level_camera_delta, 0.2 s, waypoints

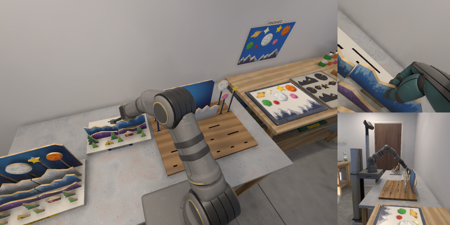R -208 663 528, -3 100 3, -20 -4 98, 2, tips 13 31 105, 18 45 106, 4 46 105. Base. Head -18 49. Camera 760, 0 75 66, 100 0 0

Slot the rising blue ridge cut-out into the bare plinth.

R500507500500500500498t502511496i499493497m500498499
